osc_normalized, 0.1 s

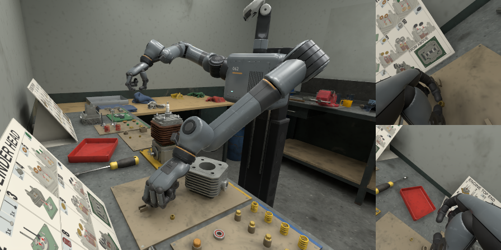R 529 -327 236, -1 0 -100, 100 -10 -1, 9, tips 17 28 107, 26 64 109, 6 43 74, -13 40 67. L 720 182 2, 0 0 -100, -100 -5 0, 0, tips 17 -35 108, 25 -55 109, 6 -44 67, -13 -42 60. Base. Camera 977 583 379, -62 -73 -29, -77 64 4

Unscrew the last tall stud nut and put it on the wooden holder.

[0.000, 0.000, 0.000, 0.000, 0.000, 0.000, 0.81, 0.000, 0.000, 0.000, 0.000, 0.000, 0.000, 0.000, 0.000, 0.000, 0.000, 0.000, 0.000, -0.001, 0.002, -0.001, 0.000, 0.000, 0.000, 0.99, 0.000, 0.000, 0.000, 0.000, 0.000, 0.000, 0.000, 0.000, 0.000, 0.000, 0.000, 0.000, 0.000, 0.000, 0.000]
